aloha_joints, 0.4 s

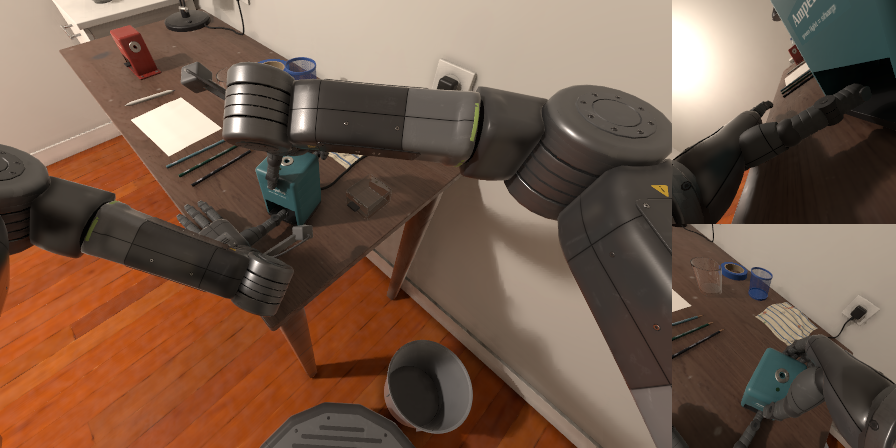R joints 103 0 -88 87 -128 93 -65, 553 111 878, 11 24 -97, 91 -42 0, 80, tips 15 0 125, 21 94 126, 4 95 125, -13 95 121, -27 94 107. L joints 97 32 -124 121 31 -115 149, 473 241 726, 32 30 -90, -57 -70 -43, 96, tips 123 -19 41, 27 -143 97, 5 -153 102, -18 -145 97, -39 -123 85. Torso joints 169. Camera 167 5 1238, 59 4 -81, 5 -100 -1
[1.689, 0.556, -2.168, 2.113, 0.543, -1.999, 2.596, 1.00, 0.123, -0.019, 0.041, 0.027, -0.143, 0.097, 0.005, -0.153, 0.102, -0.018, -0.145, 0.097, -0.039, -0.123, 0.085, 1.793, 0.005, -1.531, 1.514, -2.228, 1.630, -1.142, 0.84, 0.015, 0.000, 0.125, 0.021, 0.094, 0.126, 0.004, 0.095, 0.125, -0.013, 0.095, 0.121, -0.027, 0.094, 0.107, 0.169]

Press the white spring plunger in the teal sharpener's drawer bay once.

[1.703, 0.471, -2.131, 1.942, 0.591, -1.924, 2.523, 1.00, 0.123, -0.019, 0.041, 0.027, -0.143, 0.097, 0.005, -0.153, 0.102, -0.018, -0.145, 0.097, -0.038, -0.123, 0.085, 1.793, 0.005, -1.533, 1.513, -2.230, 1.632, -1.141, 0.68, 0.015, 0.013, 0.126, 0.021, 0.088, 0.126, 0.004, 0.094, 0.125, -0.013, 0.092, 0.121, -0.027, 0.094, 0.108, 0.169]
